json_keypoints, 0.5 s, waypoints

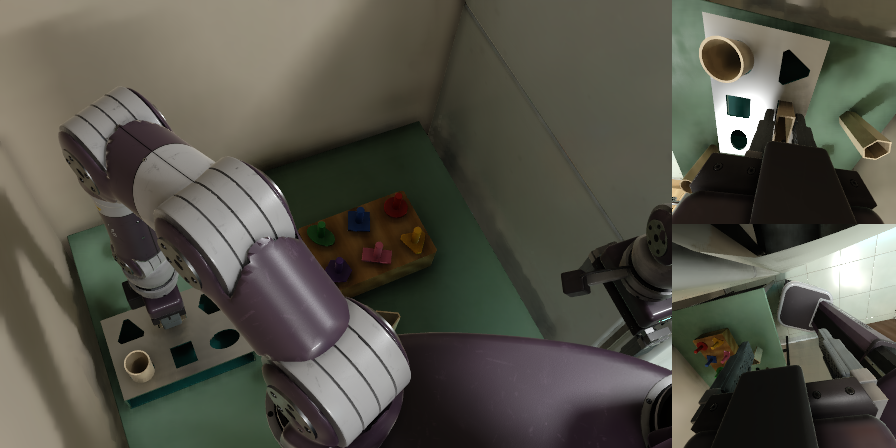R 229 -147 314, 0 0 -100, -91 -42 0, 94. L 276 443 76, 0 0 -100, 89 47 1, 29. Base. Camera -141 208 1175, 48 -1 -88, 7 -100 5
{"right": {"points": [228.7, -146.5, 433.6, 280.7, -122.7, 313.7, 177.1, -170.4, 313.5]}, "left": {"points": [275.3, 442.8, 196.4, 297.4, 454.6, 76.6, 254.2, 432.0, 76.3]}, "base": [0.0, 0.0, 0.000]}

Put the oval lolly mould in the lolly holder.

{"right": {"points": [228.6, -146.4, 433.6, 280.7, -122.7, 313.8, 177.2, -170.4, 313.5]}, "left": {"points": [264.3, 397.2, 243.2, 286.8, 408.6, 123.4, 243.1, 386.9, 123.1]}, "base": [0.0, -0.1, 0.000]}
